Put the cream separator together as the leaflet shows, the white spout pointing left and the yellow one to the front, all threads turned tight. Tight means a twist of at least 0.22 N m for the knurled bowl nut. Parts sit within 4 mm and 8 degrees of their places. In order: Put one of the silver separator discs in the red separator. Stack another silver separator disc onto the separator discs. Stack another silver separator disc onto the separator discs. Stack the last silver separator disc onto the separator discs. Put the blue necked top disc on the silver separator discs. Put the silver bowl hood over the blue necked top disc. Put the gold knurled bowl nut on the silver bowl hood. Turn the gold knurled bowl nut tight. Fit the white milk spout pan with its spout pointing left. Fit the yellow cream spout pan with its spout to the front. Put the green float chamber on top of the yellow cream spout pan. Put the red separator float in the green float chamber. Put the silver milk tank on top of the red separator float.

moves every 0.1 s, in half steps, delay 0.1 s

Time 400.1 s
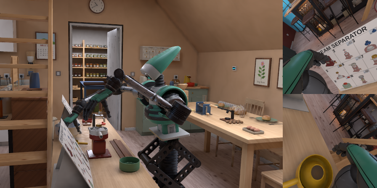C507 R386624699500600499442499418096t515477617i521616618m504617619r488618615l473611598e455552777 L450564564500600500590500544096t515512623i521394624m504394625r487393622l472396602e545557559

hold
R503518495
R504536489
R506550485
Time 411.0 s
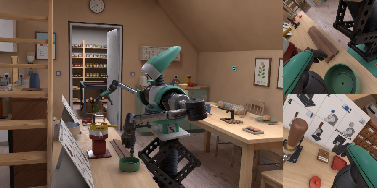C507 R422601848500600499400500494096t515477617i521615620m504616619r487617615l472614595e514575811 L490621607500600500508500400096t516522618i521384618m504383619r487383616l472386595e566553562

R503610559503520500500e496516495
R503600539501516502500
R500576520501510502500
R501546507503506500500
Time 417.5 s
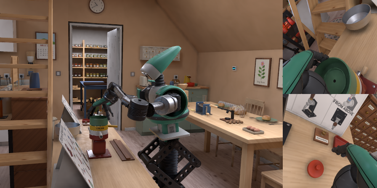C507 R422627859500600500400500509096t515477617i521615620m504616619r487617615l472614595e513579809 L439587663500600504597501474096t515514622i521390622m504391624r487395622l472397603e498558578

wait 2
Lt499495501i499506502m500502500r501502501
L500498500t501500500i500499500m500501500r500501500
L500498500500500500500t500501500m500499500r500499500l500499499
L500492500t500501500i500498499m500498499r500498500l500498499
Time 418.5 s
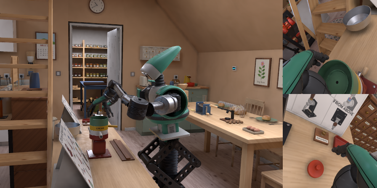C507 R422627859500600500400500509096t515477617i521615620m504616619r487617615l472614595e513579809 L439582663500600504597501474096t515517621i521390622m504388622r487392621l472395601e497556579

L500470500i500495496m500494496l500493495
Lt499502498i500499498m500499500
Lt500499499i500499498m500503502l500501501
Lt500498500i500498497m500503502
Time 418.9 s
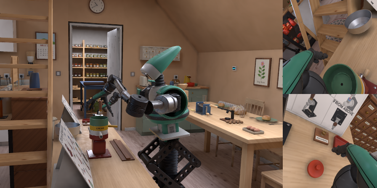C507 R422627859500600500400500509096t515477617i521615620m504616619r487617615l472614595e513579809 L439576663500600504597501474096t515525617i521386620m504380617r487384615l472385594e496553579

Li500497497
Rt500501501i500502499r500498501 Li500499498m500501501
Rt500504502i501496501m501497502r500481503l500492505
Rt500508504i502493503m502494504r501442493l503462512
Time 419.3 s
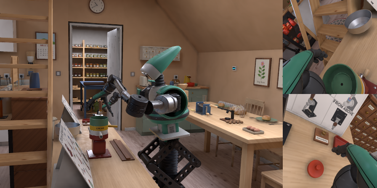C507 R422627859500600500400500509096t515477617i521615620m504616619r487617616l472614595e513579809 L439576663500600504597501474096t515523617i521384618m504383619r487383615l471386595e496553579

Rt501510505i502492503m502491505r502429463l506433492
Rm502493504r502451452l506438462
Rt500504502r501482461l502468457
Rl502494473
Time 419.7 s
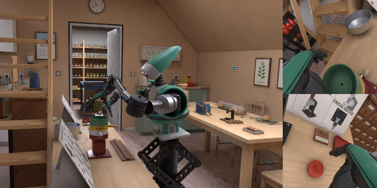C507 R422627859500600500400500509096t515487623i523602625m506608624r489542584l477545588e513579809 L439576663500600504597501474096t515523617i521384618m504383619r487383615l471386595e496553579

Rr501500495l501500493
Rt500502501i501500500m500496500r501500498l501500496 L502498496
Rt500508501i501494500m500491500 L504496479500492500500e513492490
Rt500512501i500491499m500487500r500500499 L507494457500482500500e525488480
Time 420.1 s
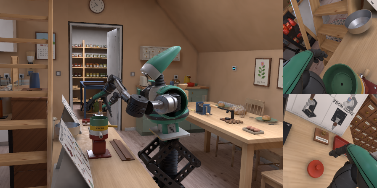C507 R422627859500600500400500509096t515488623i523601626m507606625r490540567l479539562e513579809 L439576663500600504597501474096t515523617i521384618m504383619r487383615l471386595e497553579

Rt500513501i500492499m500487500 L510490426500478500500
Ri500492499m500487500 L515488399497478500500
Ri500489500m500488500 L515486384497478500500
Rt500503498i500488500m500488500 L514484379499478498500
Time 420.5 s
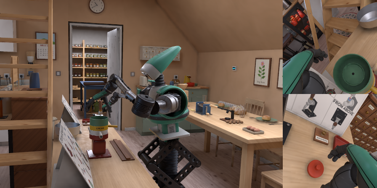C507 R422627859500600500400500509071t515503626i524590625m507589625r490540566l479539560e513579809 L441574648500600504599501488096t515523617i521384618m504383619r487383615l471386595e506552572

Rt500508499i500488500m500488500 L516484378499478498500
Rt500510500i500488500m500488500 L515484381497478500500e582496468
Rt500511500i500495500m500495500 L515486381497480500500e580498475
Rt500511500i500496500m500496500 L514486379497480500500e575498482
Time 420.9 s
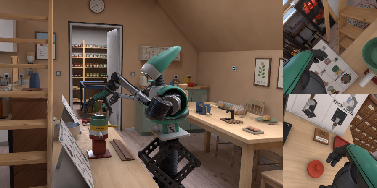C507 R422627859500600500400500509048t515511624i524574625m507574625r490540566l479539560e513579809 L443571622499600503600501505096t515523617i521384618m504383619r487383615l471386595e524553563

Rt500502500i500499500m500499500 L516486378499480498500
Rt500502499i500495499m500496499r500500499l500500499 L515484381499480498500
Rt500501500i500499500m500499500r499500500l500500499 L515484381499478498500
Rt500505500r500500501l501500500 L514484382497478500500
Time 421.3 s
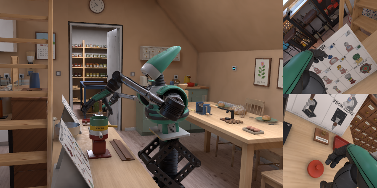C507 R422627859500600500400500509037t515518624i524570625m507570625r490540566l479539560e513579809 L446568596499600502598500520096t515523617i521384618m504383619r487383615l471386595e539553560

Rr500500501l500500501 L514486385497478500500
Rt500504500i500498500m500499500r500501500l500501500 L514488395497476500500
Rt501509498i500495499m500496499r500500497l500500498 L511490420497478500500
Rt500501500i500501500m500501500r500500499l501500500 L508494448499482498500
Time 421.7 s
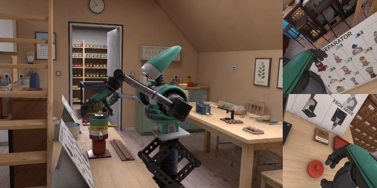C507 R422627859500600500400500509032t515523624i524569625m507569625r490540566l479539560e513579809 L449565571500600501593500536096t515523617i521384618m504383619r487383615l471386595e547553560

Ri500502500r500500501l500500501 L503496478499490498500
Rl500500501 L499498493
hold
hold
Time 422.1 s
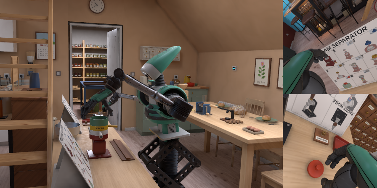C507 R422627859500600500400500509031t515524624i524569625m507570625r490540566l479539560e513579809 L450564564500600500590500544096t515523617i521384618m504383619r487383615l471386595e547553560

R486512496
R473528491e480486503
R470540491e474488503
R477548493e476496499
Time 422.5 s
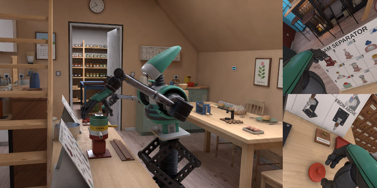C507 R419631858500600500400500509031t515524624i524570625m507570625r490540566l479539560e511577810 L450564564500600500590500544096t515523617i521384618m504383619r487383615l471386595e547553560

R483544495e480498498
R494538499e489494499
R500522500e496496501
Re498498501
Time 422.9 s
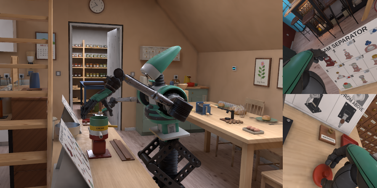C507 R416640857500600500400500509031t515524624i524570625m507570625r490540566l479539560e507576809 L450564564500600500590500544096t515523617i521384618m504383619r487383615l471386595e547553560

hold
hold
Rt500503500i500498500m500498500
Rt500505500i500496500m500496500
Rt500505500m500496500
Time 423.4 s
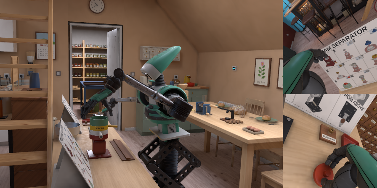C507 R416640857500600500400500509028t515525624i524568625m507569625r490540566l479539560e507576809 L450564564500600500590500544096t515523617i521384618m504383619r487383615l471386595e547553560

Rt500505500i500496500m500496500
Rt500504500i500496500m500496500
Rt500504500i500496500m500496500
Rt500504500i500496500m500495500
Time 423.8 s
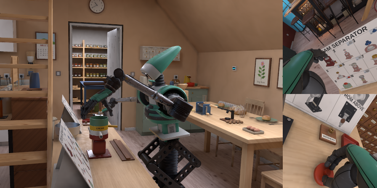C507 R416640857500600500400500509017t515531624i524563625m507564625r490540566l479539560e507576809 L450564564500600500590500544096t515523617i521384618m504383619r487383615l471386595e547553560

Rt500504500i500496500m500495500
Rt500504500i500496500m500495500
Rt500502500i500496500m499500500
Rt500504498i500500499m500499499r500500499
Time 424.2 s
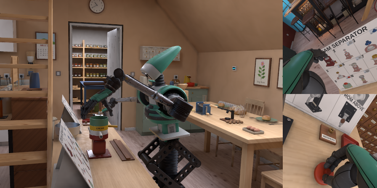C507 R416640857500600500400500509010t515534625i524559625m507559626r490540566l479539560e507576809 L450564564500600500590500544096t515523617i521384618m504383619r487383615l471386595e547553560

Rt500508497i499498499m500497498r500500497l500500498
R500496500i499499499l501500497
R502474499t500506498i499498499r500500497
R505450496t500505499r500500497l501501497
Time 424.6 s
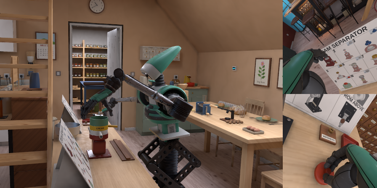C507 R416639857500600500400500509009t515535624i523559625m506559625r490540564l479539557e507576810 L450564564500600500590500544096t515523617i521384618m504383619r487383615l471386595e547553560

R514420489500498500500r500500497
R524396481500496500500r500500497l500500498
R531384475500494500500t500506498r500500497l500500498e545500502
R532384470499494498500t501507498i500497500l500500498e536502500
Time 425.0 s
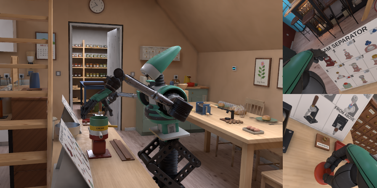C507 R420621854500600500400499507009t515535624i523559625m506559625r490540560l479540554e514574811 L450564564500600500590500544096t515523617i521384618m504383619r487383615l471386595e547553560

R530384461499492498500t501508497i500496499m500496498r500501498l500501498e526500500
R530386454499492498500
R529390446499492498500t500508498m499495499r500501498l500501499
R530392441497490500500l500501499
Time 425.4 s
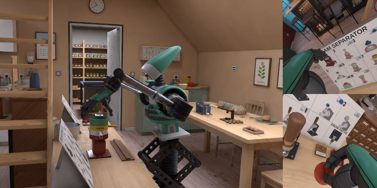C507 R426596846499600501400499502008t515535624i524559625m507559625r490541558l478541552e521574811 L450564564500600500590500544096t515523617i521384618m504383619r487383615l471386595e547553560

R529396434497490500500r499501499l500501499e501494502
R527400428499490498500e493498501
R526406421499490498500t500509497i499496499m500495498r500502499
R527410415497488500500
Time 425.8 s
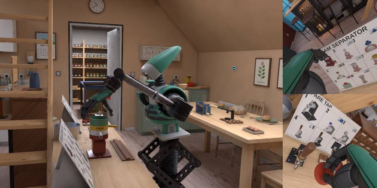C507 R433574832499600501400499495008t515536624i524558625m506559625r490542556l478542551e522573811 L450564564500600500590500544096t515523617i521384618m504383619r487383615l471386595e547553560

R527416408497488500500
R524420402499488498500
R522428396498486497500e470480504
R519434391496486498500e464480503
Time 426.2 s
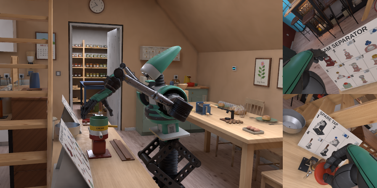C507 R439557812499600501401499487008t515536624i524558625m506559625r490543556l478542551e520570812 L450564564500600500590500544096t515523617i521384618m504383619r487383615l471386595e547553560

R519442388497486500500e466478502
R518448384499486498500e466474502
R517454380499486498500e462466500
R516462378497486500500e456466496
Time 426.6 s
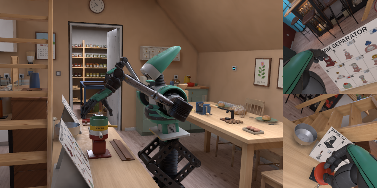C507 R443545789500600501402500478008t515536624i524558625m506559625r490543556l478542551e513565812 L450564564500600500590500544096t515523617i521384618m504383619r487383615l471386595e547553560

R513470375497486500500
R511478372499486498500
R508484371499486498500
R508490371497486500500
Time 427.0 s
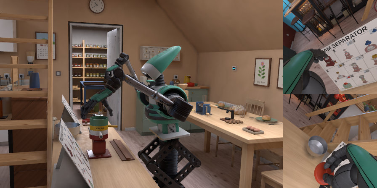C507 R445540762500600501405500469008t515536624i524558625m506559625r490543556l478542551e504557812 L450564564500600500590500544096t515523617i521384618m504383619r487383615l471386595e547553560

R506498373497488500500
R504506372497488500500
R502514371497488500500
R501520372497488500500
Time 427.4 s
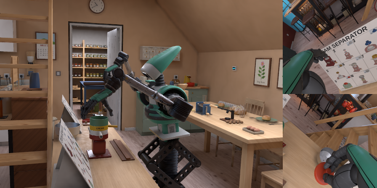C507 R446540736500600500408500461008t515536624i524558625m506559625r490543556l478542551e492547808 L450564564500600500590500544096t515523617i521384618m504383619r487383615l471386595e547553560

R498526374499488498500e443448456
R496532376499488498500
R493538378498490501500
R493544381498490501500
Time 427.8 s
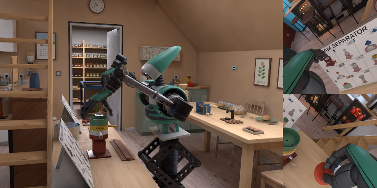C507 R446546709500600501411501454008t515536624i524558625m506559625r490543556l478542551e479536798 L450564564500600500590500544096t515523617i521384618m504383619r487383615l471386595e547553560

R490552383497490500500m500494497
R486558386497492500500e445476427
R484564390498492501500e448482424
R485568394498492501500e450492420
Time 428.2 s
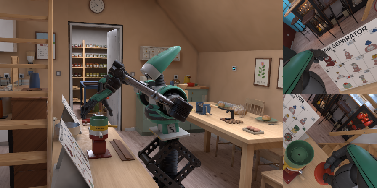C507 R443558685500600501415500448008t515536624i524558625m506558625r490543556l478542551e466530783 L450564564500600500590500544096t515523617i521384618m504383619r487383615l471386595e547553560

R483572401497492500500e454502419
R481572411498494501500e459510425
R484560431498496501500e470510440
R488542453
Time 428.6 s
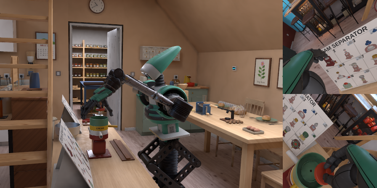C507 R440572665500600501418500443008t515536624i524558625m506558625r490543556l478542551e456530767 L450564564500600500590500544096t515523617i521384618m504383619r487383615l471386595e547553560

R494522477
hold
hold
hold
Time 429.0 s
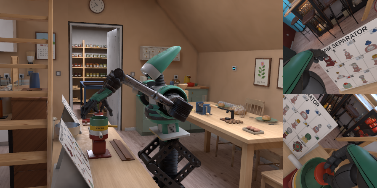C507 R439576661500600500418500443008t515536624i524558625m506558625r490543556l478542551e453531761 L450564564500600500590500544096t515523617i521384618m504383619r487383615l471386595e547553560

hold
hold
R501518502
R504536505
R502546506
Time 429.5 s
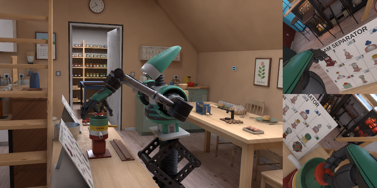C507 R439578661500600500418500443008t515536624i524558625m506558625r490543556l478542551e453531761 L450564564500600500590500544096t515523617i521384618m504383619r487383615l471386595e547553560

R500546503
R500538500
R499526498
R500514500
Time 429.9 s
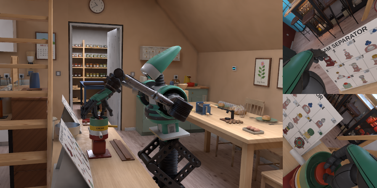C507 R439587661500600500418500443008t515536624i524558625m506558625r490543556l478542551e452536761 L450564564500600500590500544096t515523617i521384618m504383619r487383615l471386595e547553560

hold
hold
R500500500
Rt500507498i499497499m500496498
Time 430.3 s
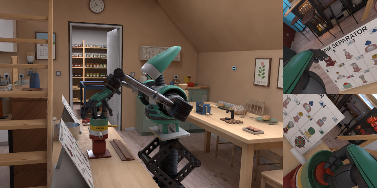C507 R439589661500600500418500443008t515536624i524558625m506558625r490543556l478542551e451536761 L450564564500600500590500544096t515523617i521384618m504383619r487383615l471386595e547553560

R500498500t500502500i500499500m500499500
R500496500t500499500i500501500m500501500e503490498
R500496500t500499500i500501500m500501500
R500492500t500498500i500502500m500502500
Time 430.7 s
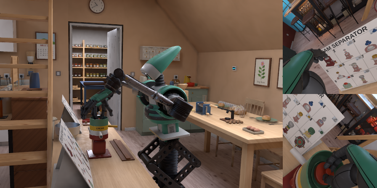C507 R439589661500600500418500443010t515534624i524559625m506560625r490543556l478542551e452536761 L450564564500600500590500544096t515523617i521384618m504383619r487383615l471386595e547553560

R501474502t500498500i500503500m500502500
R501456502t500495500i500506500m500506500r500499501l500499501
R501450502t500494500i500506500m500507500r500499502l500500503
R500456500t500495500i500505500r500498506l500499504
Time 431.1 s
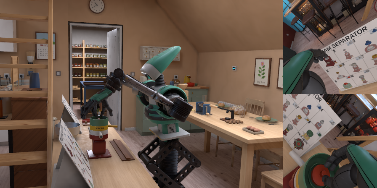C507 R439583661500600500418500443019t515530624i524564625m506564625r490543556l478541552e452534762 L450564564500600500590500544096t515523617i521384618m504383619r487383615l471386595e547553560

R500474500t500497500r500499504l501497504
Rr500499506l501498504
Rr500499505l501499504
Rr500499503
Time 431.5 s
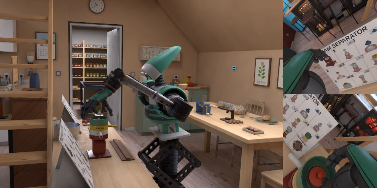C507 R439578661500600500418500443026t515526624i524567625m506568625r490541563l479539557e453532762 L450564564500600500590500544096t515523617i521384618m504383619r487383615l471386595e547553560

Rr500500502
Rl500500501
R500498500t500498500i500502501
Rt500491502i500512503m500506501r500499505l500500501
Rt500477502i499521502m500519502r499501525l501498514
Rt500469499i498530498m499528501r497527550l499510538
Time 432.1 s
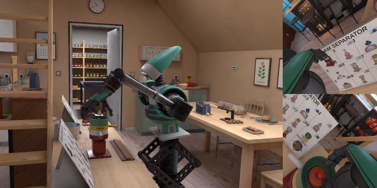C507 R439578661500600500418500443032t514523625i524572627m506569626r490540567l479539560e453532762 L450564564500600500590500544096t515523617i521384618m504383619r487383615l471386595e547553560

Rt501472496i498526496m498529499r496559548l494542546
Ri498516497m498520498r498558527l492564526
Rr501534506l495550504
Rr501515498l499524494
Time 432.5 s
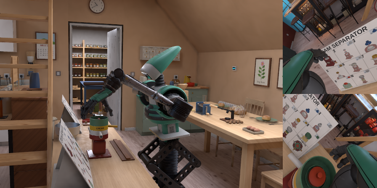C507 R439578661500600500418500443096t515491623i522605624m504603626r487590623l473578610e453532762 L450564564500600500590500544096t515523617i521384618m504383619r487383615l471386595e547553560

Rt500499500r500509498l500509496
hold
hold
hold
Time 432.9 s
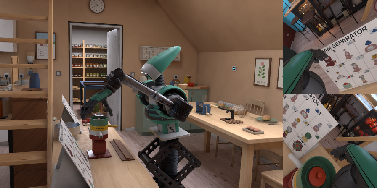C507 R439578661500600500418500443096t515488623i521606624m504606626r487606622l472603603e453532762 L450564564500600500590500544096t515523617i521384618m504383619r487383615l471386595e547553560

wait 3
R487498523498502501500t500506502i500496502m500499500r500498500l500498501
R471496551498506504500t500513502i500490501m500493500r500492500l500494503
R452502581496512508500t500516501i500488501m500489500r500487500l500490505e527518576
R438512605495516509500i500490500m500489500r500488500l500489504e540526593
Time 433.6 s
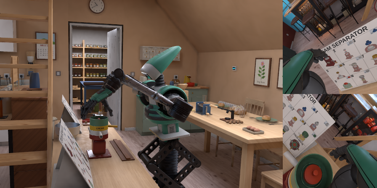C507 R436578666499600499417498445093t515494624i521600626m504604625r487604621l473599605e454533767 L450564564500600500590500544096t515523617i521384618m504383619r487383615l471386595e547553559

R432526614495516509500t500509500i500490500m500488500r500488500l500488502e548542600
R434536613496516511500t500511500i500489500m500488500r500488500l500489501e552546589
R434544610497518512500t500513500i500490500m500488500r500488500l500488500e556548581
R436546609496520514500t500511500i500490500m500488500r500488500l500489500e560546573
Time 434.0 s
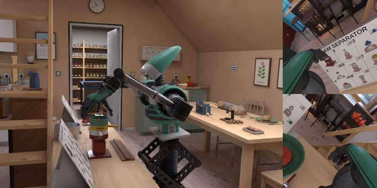C507 R422583689491599495411490455063t515509625i521586626m504588626r487587621l473583609e464541787 L450564564500600500590500544096t515523617i521384618m504383619r487383615l471386595e547553560

R436552609496520514500t500509500i500489500m500488500r500488500l500489500
R437554608496518514500t500509500i500487500m500488500r500488500l500496500
R439560607497520512500t500500499i500498499m500499499r500494500
R439560604498522514500t500506499i500496499m500498499r500496500l500499500
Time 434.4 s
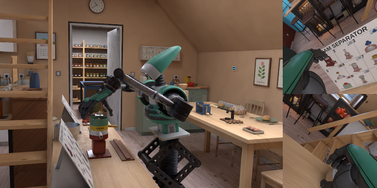C507 R408593712481598493407479468035t515522625i521572626m504572626r487571622l472570609e478551801 L450564564500600500590500544096t515523617i521384618m504383619r487383615l471386595e547553560

R441560600497522515500t500503500i500497500m500495500r500498500l500498500 L500500500
R448558592498522517500m500496500
R462546571500520516500t500499500i500501500m500499500
R475530545498518514500t500505499i500497499m500499500
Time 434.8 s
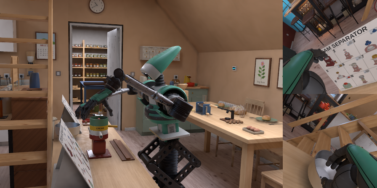C507 R395606733469595495406469484027t515526624i521567626m504568625r488567621l472569609e487557806 L450564564500600500590500544096t515523617i521384618m504383619r487383615l471386595e547553560

R486514521t500501500i500499500
R497504505500504503500t500503500i500498500m500499500
Rt500506499i500496500m500499500
Rt500499500i501500500
